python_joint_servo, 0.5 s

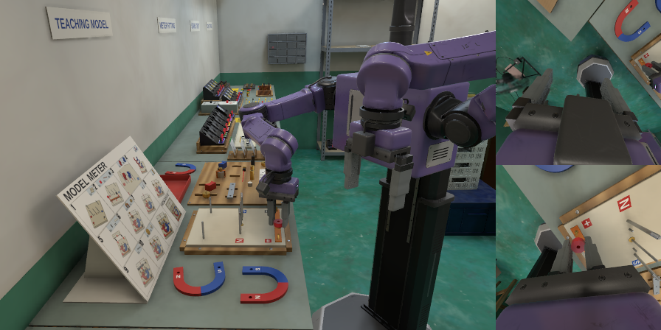R joints 77 18 95 94 -65 -113 -108, 459 8 69, -1 -1 -100, 65 -76 0, 26. L joints 161 49 26 105 -22 -98 59, 464 316 277, 0 0 -100, 0 -100 0, 94. Torso joints 728. Base. Camera 947 730 558, -45 -82 -35, -87 49 -2
right.servo_j([1.347, 0.313, 1.653, 1.641, -1.133, -1.965, -1.894])
right.gripper.move(0.026)
left.servo_j([2.813, 0.849, 0.450, 1.839, -0.389, -1.707, 1.023])
left.gripper.move(0.094)
torso.move(0.728)
base.move(0.000, 0.000, 0.000)

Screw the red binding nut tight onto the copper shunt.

right.servo_j([1.324, 0.282, 1.653, 1.598, -1.172, -1.943, -1.962])
right.gripper.move(0.016)
